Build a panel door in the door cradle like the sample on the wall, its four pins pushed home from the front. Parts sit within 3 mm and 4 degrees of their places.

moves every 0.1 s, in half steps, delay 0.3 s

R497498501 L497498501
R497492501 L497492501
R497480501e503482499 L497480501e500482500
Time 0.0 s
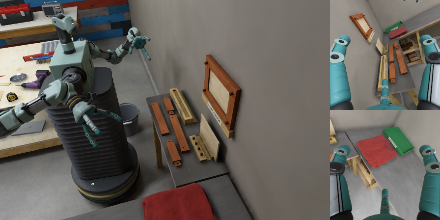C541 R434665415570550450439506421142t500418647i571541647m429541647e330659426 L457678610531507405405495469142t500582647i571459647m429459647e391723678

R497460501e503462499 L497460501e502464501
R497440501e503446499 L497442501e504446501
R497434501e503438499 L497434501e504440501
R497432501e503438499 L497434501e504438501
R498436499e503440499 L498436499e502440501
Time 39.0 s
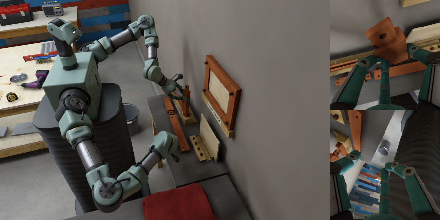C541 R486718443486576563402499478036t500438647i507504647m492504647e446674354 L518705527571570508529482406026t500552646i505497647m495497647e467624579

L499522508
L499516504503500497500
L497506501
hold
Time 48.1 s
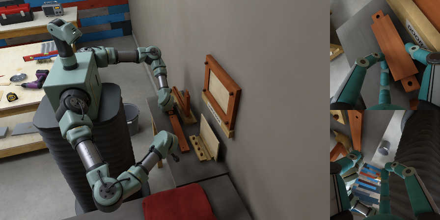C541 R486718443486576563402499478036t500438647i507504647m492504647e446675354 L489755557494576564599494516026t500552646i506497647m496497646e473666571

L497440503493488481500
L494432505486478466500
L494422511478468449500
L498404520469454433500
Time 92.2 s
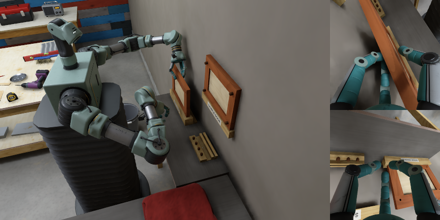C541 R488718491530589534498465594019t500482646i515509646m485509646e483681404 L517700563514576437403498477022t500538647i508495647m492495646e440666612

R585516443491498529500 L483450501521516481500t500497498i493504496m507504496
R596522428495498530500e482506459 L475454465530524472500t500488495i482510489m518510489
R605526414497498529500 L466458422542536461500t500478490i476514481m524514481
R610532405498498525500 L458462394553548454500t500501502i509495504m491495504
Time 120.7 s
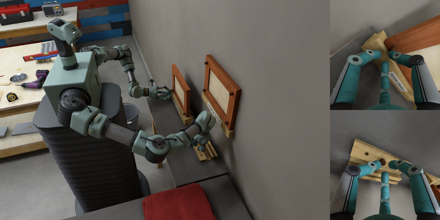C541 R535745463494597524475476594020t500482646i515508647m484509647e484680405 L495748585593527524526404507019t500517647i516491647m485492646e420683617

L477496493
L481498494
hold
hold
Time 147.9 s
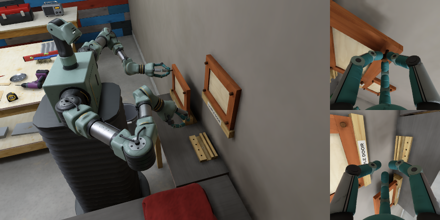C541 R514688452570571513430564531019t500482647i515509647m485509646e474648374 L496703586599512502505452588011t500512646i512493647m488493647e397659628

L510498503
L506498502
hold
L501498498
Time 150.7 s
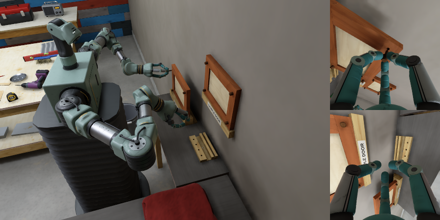C541 R514688452570571513430564531019t500482647i515509647m485509646e474648374 L493703585599512502505452588010t500512646i512493647m488493647e395659629

L500498500i493503497
L502498501
L504498501
L506498502
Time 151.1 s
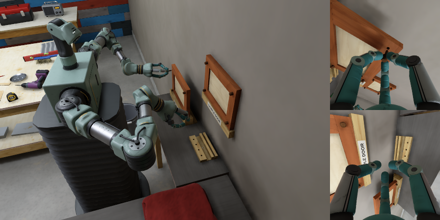C541 R514688452570571513430564531019t500482647i515509647m485509646e474648374 L493703585599512502505452588010t500512646i511493647m488493647e395659629

L508498502
L508496502
L508496501
L506496500
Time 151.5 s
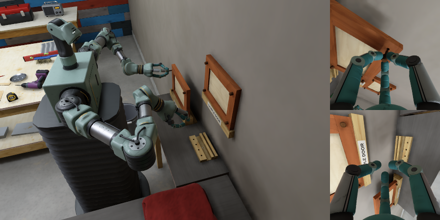C541 R514688452570571513430564531019t500482647i515509647m485509646e474648374 L494703585599512502505452588010t500512646i511493647m488493647e395659629

L508498501
L508498501
L510498501
L510496501
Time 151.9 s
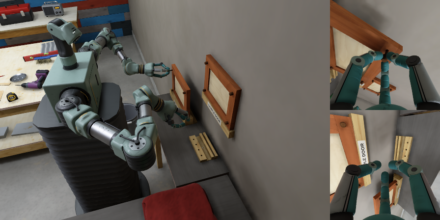C541 R514688452570571513430564531019t500482647i515509647m485509646e474648374 L496703586599512502505452588010t500512646i511493647m488493647e396659628

L510496503
L510496501
L508496501
L506496500
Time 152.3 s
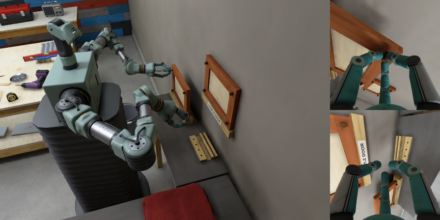C541 R514688452570571513430564531019t500482647i515509647m485509646e474648374 L497703586599512502505452588010t500512646i511493647m488493647e397659628

hold
hold
hold
hold
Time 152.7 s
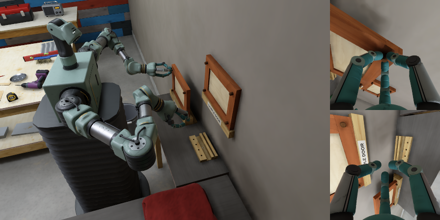C541 R514688452570571513430564531019t500482647i515509647m485509646e474648374 L499703587599512502505452588010t500512646i511493647m488493647e398660628

Lt500498499i497502498m503501498
Lt500501500i499500500m501500500
Lt500502500i501499500m499499500
Lt500503500i502498500m498499500
Lt500503500i503498500m497498500
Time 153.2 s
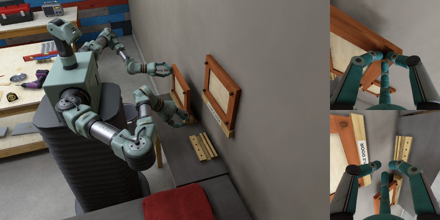C541 R514688452570571513430564531019t500482647i515509647m485509646e474648374 L499703587599512502505452588011t500512646i512493647m488493647e398660628

Lm498499500
hold
L498498499
L494498498
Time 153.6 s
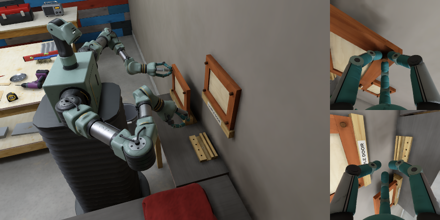C541 R514688452570571513430564531019t500482647i515509647m485509646e474648374 L499703587599512502505452588017t500516646i514491647m485491647e398660628

L489498496
L479498493
L470498490
L464500487t500501500
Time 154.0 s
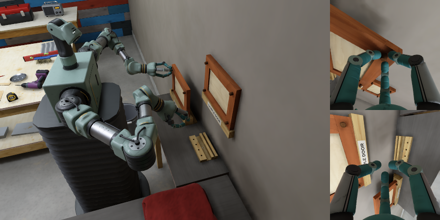C541 R514688452570571513430564531019t500482647i515509647m485509646e474648374 L499703587599512502505452588018t500516646i515491647m485491647e397660628

L468502481
L480508477i500501499
L494512473e531512495
L505512477
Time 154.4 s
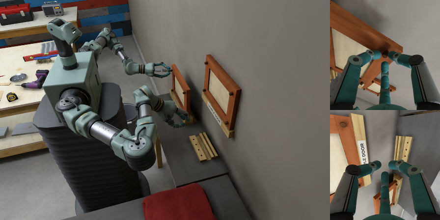C541 R514688452570571513430564531019t500482647i515509647m485509646e474648374 L495703585599512502505452587019t500517646i515491647m485491647e395659628

L513506485
L514500494
L513498500
L508498501
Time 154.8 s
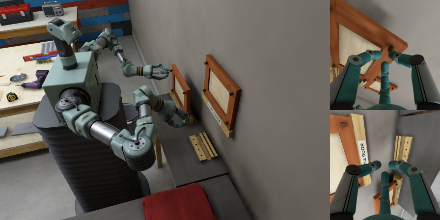C541 R514688452570571512430564531019t500482647i515509647m485509646e474648374 L494705582599512502505452588019t500517646i515492646m485491647e399661628

L506498500
L504498499
hold
L498496499
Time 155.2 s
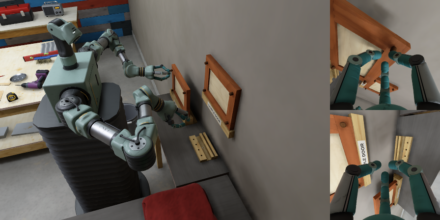C541 R514688452570571513430564531019t500482647i515509647m485509646e474648374 L496706582599512502505452588019t500517646i515492646m485491647e401661628

L494496498
L490496497
L485496495
L481498494
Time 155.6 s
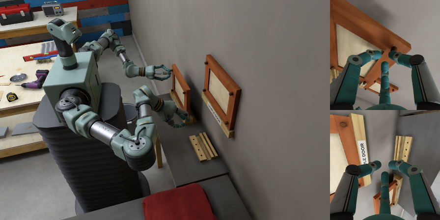C541 R514688452570571513430564531019t500482647i515509647m485509646e474648374 L497706582599512502505452588019t500517646i515492646m485491647e401661628

L479498493
L479498493
hold
hold
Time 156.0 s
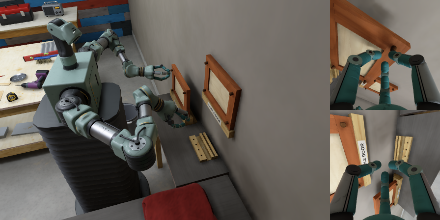C541 R514688452570571513430564531019t500482647i515509647m485509646e474648374 L495706581599512502505452587019t500517646i515492646m485491647e400661628

hold
hold
hold
L479498493t500509500i508495500m493496499
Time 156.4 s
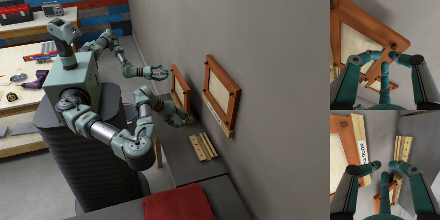C541 R514688452570571513430564531019t500482647i515509647m485509646e474648374 L493706581599512502505452588019t500517646i515492646m485491647e399661628

L464502488502498501500t500513500i511493500m489494499
L468524488508496507500i510494500m490495500
L482552490515490513500
L484584497515486526500
L470606503512480535500m499499500e549538486
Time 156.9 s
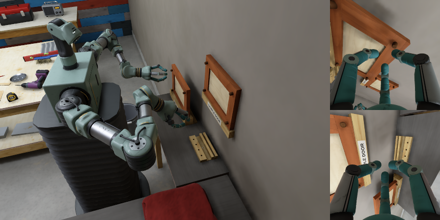C541 R514688452570571513430564531019t500482647i515509647m485509646e474648374 L489708580599514503504450587041t500529646i525486646m476486646e398662628

L453606508502478540500e533530489
L445596508494480538500e521522492
L454572506490484532500
L467548504490488526500
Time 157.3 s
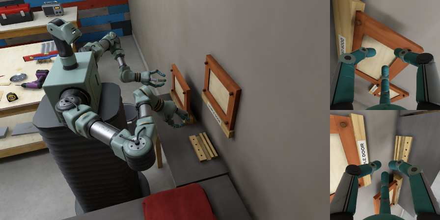C541 R515688452570571512430564531019t500482647i515509647m485509646e474648374 L485724581594531514505447584044t500530646i526485646m474485647e404667626

L481526500
L492512499497496510500
L496504499
hold
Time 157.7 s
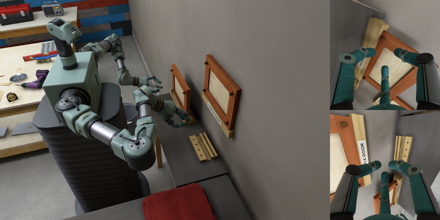C541 R514688452570570513430564531019t500482647i515509647m485509646e474648374 L479732582588543517506452587044t500530646i526485646m474485647e405668626

hold
hold
hold
hold
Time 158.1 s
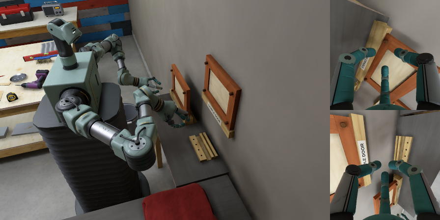C541 R514688452570571513430564531019t500482647i515509647m485509646e474648374 L479733582588545518507452587044t500530646i526485646m474485647e405669626

hold
hold
hold
hold
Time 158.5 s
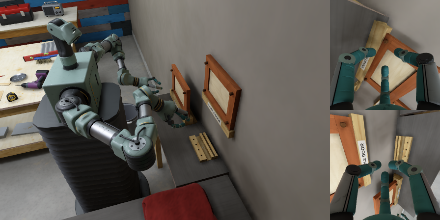C541 R514688452570571513430564531019t500482647i515509647m485509646e474648374 L479733582588545518507452587044t500530646i526485646m474485647e405669626

hold
hold
hold
hold
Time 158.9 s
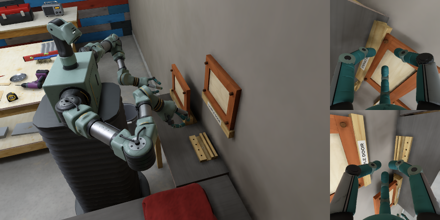C541 R514688452570571513430564531019t500482647i515509647m485509646e474648374 L479733582588545518507452587044t500530646i526485646m474485647e405669626

done
